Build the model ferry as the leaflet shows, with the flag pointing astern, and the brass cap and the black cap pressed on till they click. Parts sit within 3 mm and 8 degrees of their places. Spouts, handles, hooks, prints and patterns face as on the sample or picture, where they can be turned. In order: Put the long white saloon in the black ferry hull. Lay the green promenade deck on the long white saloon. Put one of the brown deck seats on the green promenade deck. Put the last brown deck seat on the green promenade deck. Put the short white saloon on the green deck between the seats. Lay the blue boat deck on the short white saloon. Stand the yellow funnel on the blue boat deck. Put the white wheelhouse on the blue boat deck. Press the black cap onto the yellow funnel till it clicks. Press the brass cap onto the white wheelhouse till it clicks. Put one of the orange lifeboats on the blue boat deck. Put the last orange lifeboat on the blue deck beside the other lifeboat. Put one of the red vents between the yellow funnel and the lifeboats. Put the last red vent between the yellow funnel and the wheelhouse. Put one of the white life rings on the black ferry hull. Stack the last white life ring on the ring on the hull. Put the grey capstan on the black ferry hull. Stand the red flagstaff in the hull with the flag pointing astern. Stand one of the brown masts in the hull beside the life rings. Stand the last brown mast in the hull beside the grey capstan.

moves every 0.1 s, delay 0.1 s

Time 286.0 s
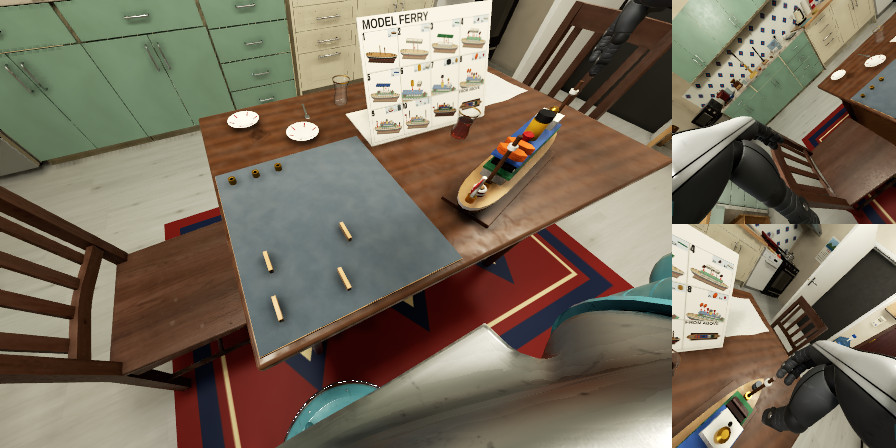C554 R629546378503600502563497578051t515514625i524580626m506580626e618532294 L384509254500600500542500409096t515512623i521394624m504394625e374516190 E474554

R478477475499500502500
R482481480499500502500
R488488486
R494494494499500501500
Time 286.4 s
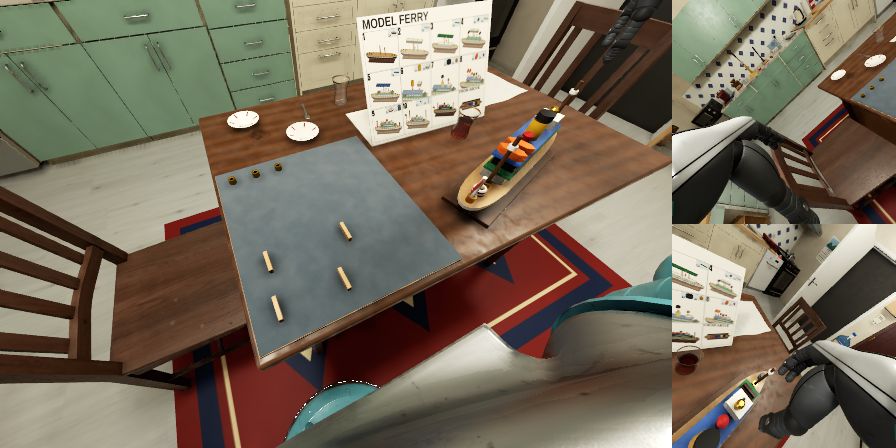C554 R621537369501600501563499578060t515509625i524584625m506584626e620531291 L384509254500600500542500409096t515512623i521394624m504394625e374516190 E474554

hold
hold
hold
hold
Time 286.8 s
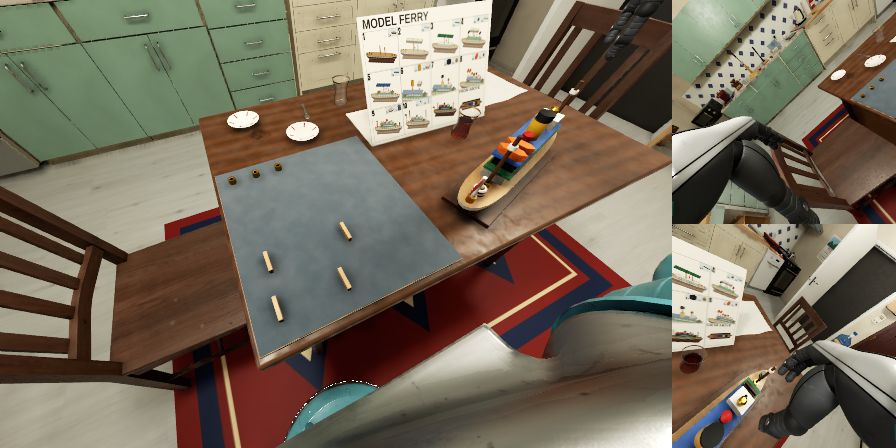C554 R620536368500600500563500578060t515509625i524584625m506584626e620531291 L384509254500600500542500409096t515512623i521394624m504394625e374516190 E474554

hold
hold
hold
hold
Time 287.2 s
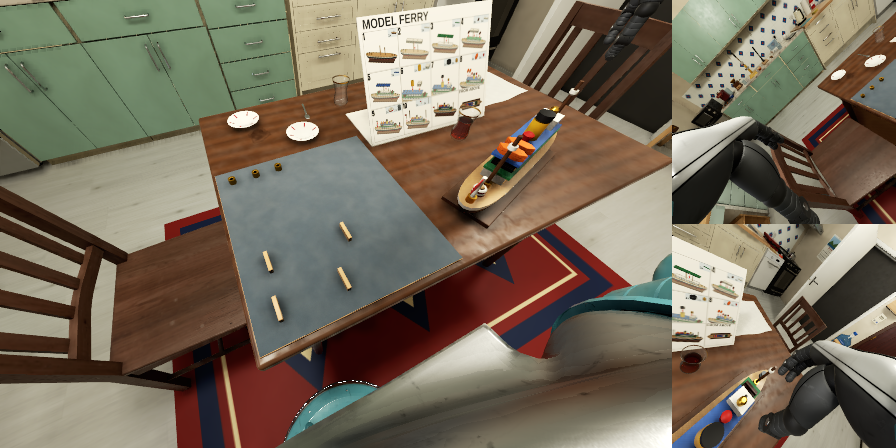C554 R620536368500600500563500578060t515509625i524584625m506584626e620531291 L384509254500600500542500409096t515512623i521394624m504394625e374516190 E474554

hold
hold
hold
hold
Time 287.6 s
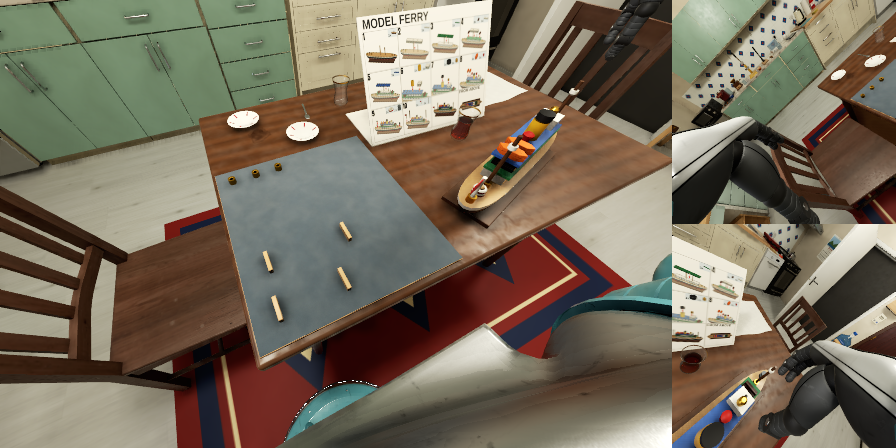C554 R620536368500600500563500578060t515509625i524584625m506584626e620531291 L384509254500600500542500409096t515512623i521394624m504394625e374516190 E474554

done
